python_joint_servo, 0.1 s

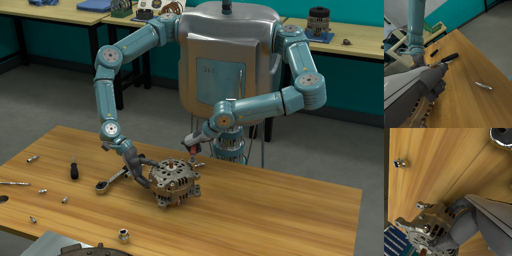R joints 88 28 -126 65 0 36 -111, 572 -71 94, 12 99 0, 2 0 -100, 80, tips 21 -1 125, 22 94 125, 3 94 125. L joints 85 30 -101 99 87 -43 -5, 429 21 97, -15 4 -99, -27 96 8, 0, tips 54 -100 78, 24 -43 56, 5 -40 53. Torso joints 289. Base. Camera 1671 512 958, -81 -33 -48, -38 93 -1
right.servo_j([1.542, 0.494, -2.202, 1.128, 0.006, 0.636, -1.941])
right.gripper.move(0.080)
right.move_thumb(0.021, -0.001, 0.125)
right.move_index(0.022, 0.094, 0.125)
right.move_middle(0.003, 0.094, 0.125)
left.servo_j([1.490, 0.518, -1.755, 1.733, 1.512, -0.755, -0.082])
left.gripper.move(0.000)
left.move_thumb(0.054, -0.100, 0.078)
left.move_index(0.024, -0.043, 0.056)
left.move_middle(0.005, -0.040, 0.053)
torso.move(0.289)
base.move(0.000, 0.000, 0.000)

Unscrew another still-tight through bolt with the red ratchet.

right.servo_j([1.542, 0.478, -2.204, 1.113, 0.011, 0.650, -1.926])
right.gripper.move(0.065)
right.move_thumb(0.026, 0.055, 0.114)
right.move_index(0.020, 0.058, 0.121)
right.move_middle(0.004, 0.074, 0.123)
left.servo_j([1.492, 0.447, -1.776, 1.740, 1.242, -0.734, 0.383])
left.move_index(0.023, -0.048, 0.055)
left.move_middle(0.005, -0.046, 0.052)
